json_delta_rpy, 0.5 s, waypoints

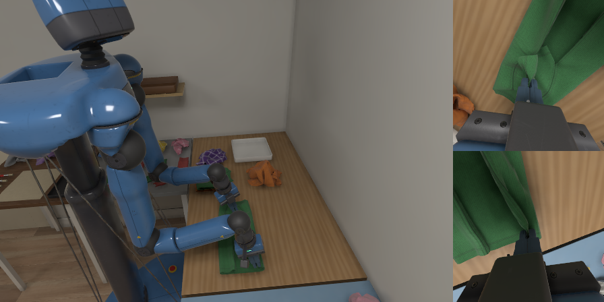R 430 -302 35, 26 -5 -96, 94 -22 26, 5. L 425 -30 53, 29 -2 -96, -94 -18 -28, 5. Camera 204 -869 895, 20 83 -53, 96 -26 -5

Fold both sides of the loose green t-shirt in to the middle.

{"right": {"position": {"x": -2.9, "y": 0.0, "z": -7.3}, "rotation": {"roll": -0.4, "pitch": -2.6, "yaw": 0.0}, "grip": 0.07}, "left": {"position": {"x": -7.8, "y": 1.7, "z": -18.9}, "rotation": {"roll": -1.6, "pitch": -1.7, "yaw": 7.6}, "grip": 0.07}}
